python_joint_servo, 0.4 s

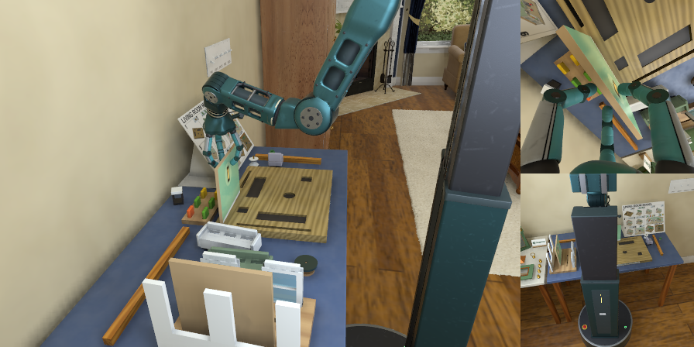R joints 1 19 89 -30 -82 -133, 519 -59 189, -3 0 -100, -63 78 2, 38, tips 0 -27 153, 24 14 152, -24 14 152. Torso joints 835. Base. Camera 13 805 631, 37 -82 -44, -92 -39 -5
arm.servo_j([0.009, 0.323, 1.551, -0.525, -1.436, -2.320])
arm.gripper.move(0.038)
arm.move_thumb(0.000, -0.027, 0.153)
arm.move_index(0.024, 0.014, 0.152)
arm.move_middle(-0.024, 0.014, 0.152)
torso.move(0.835)
base.move(0.000, 0.000, 0.000)

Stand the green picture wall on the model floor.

arm.servo_j([0.009, 0.325, 1.559, -0.524, -1.445, -2.325])
arm.move_middle(-0.024, 0.013, 0.152)
base.move(0.000, 0.000, -0.001)
